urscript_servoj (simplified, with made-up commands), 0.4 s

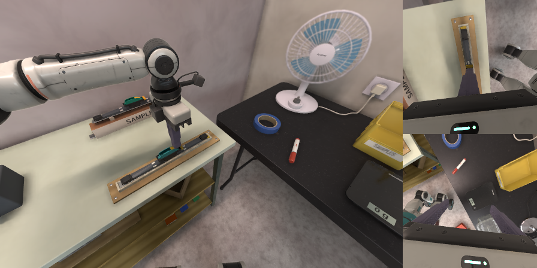R joints 140 -11 99 89 41 93 105, 341 -487 300, 0 0 -100, 0 -100 0, 128. L joints 95 21 -90 91 94 -91 14, 468 59 68, 0 0 -100, -83 -56 0, 0. Torso joints 249. Base. Camera 150 -4 439, 69 -4 -72, -5 -100 0
right: servoj([2.4386, -0.1921, 1.7318, 1.5486, 0.7238, 1.6270, 1.8322])
right: rq_move(0)
left: servoj([1.6532, 0.3669, -1.5754, 1.5842, 1.6466, -1.5934, 0.2378])
left: rq_move(255)
set_torso([0.249])
set_base([0.000, 0.000, 0.0000])

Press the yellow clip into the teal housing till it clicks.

right: servoj([2.4363, -0.1914, 1.7329, 1.5422, 0.7244, 1.6301, 1.8370])
left: servoj([1.6281, 0.3696, -1.5893, 1.5810, 1.6341, -1.5785, 0.2310])
set_base([0.000, 0.000, -0.0001])
